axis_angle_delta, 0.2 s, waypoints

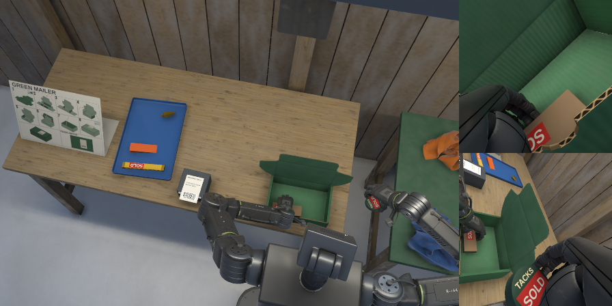R 447 -203 1154, 0 -1 -100, 71 71 -1, 51, tips 13 8 105, 18 72 106, 3 72 105, -10 66 102, -23 68 92. L 478 72 818, 0 0 -100, -100 0 0, 49, tips 13 -8 105, 17 -69 105, 4 -69 105, -11 -68 102, -23 -65 92. Base. Camera -128 147 2594, 41 11 -90, 21 -98 -2

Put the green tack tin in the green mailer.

right position: 0.0 0.0 0.0; rotation: 0.01 -0.15 -0.99 0.6; gripper: 3.6; thumb: 0.1 2.4 -0.4; index: 0.0 -1.4 -0.1; middle: 0.0 -0.9 -0.1; ring: 0.0 -0.2 0.0; little: 0.0 0.1 0.0
left position: 0.0 0.1 -0.1; rotation: 0.31 0.07 -0.95 0.1; gripper: 5.2; thumb: 0.0 0.2 0.0; index: 0.0 0.0 0.0; middle: 0.0 -0.1 0.0; ring: 0.0 -0.1 0.0; little: 0.0 -0.3 0.0
base: 0.0 0.0 0.0
